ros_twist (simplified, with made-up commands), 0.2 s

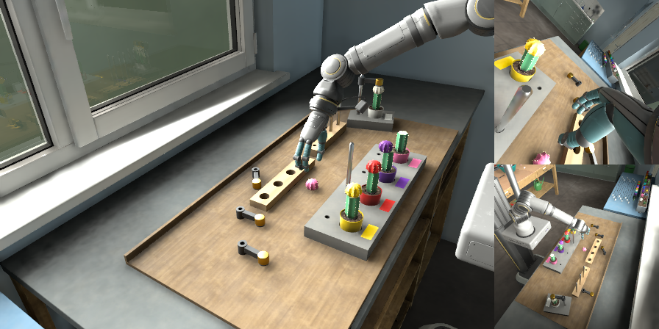R 515 131 122, 0 0 -100, 17 99 0, 47, tips 12 10 105, 20 69 105, 5 70 105. Base. Camera 149 877 615, 51 -69 -52, -82 -57 -5

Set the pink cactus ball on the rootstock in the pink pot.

twist: {linear: {x: 0.050, y: -0.117, z: -0.121}, angular: {x: 0.00, y: 0.03, z: -0.19}}
gripper: {position: 0.047}
thumb: {thumb_x: 0.000, thumb_y: 0.000, thumb_z: 0.000}
index: {index_x: 0.000, index_y: 0.000, index_z: 0.000}
middle: {middle_x: 0.000, middle_y: 0.000, middle_z: 0.000}
cmd_vel: {linear: {x: 0.000, y: 0.000}, angular: {z: 0.00}}
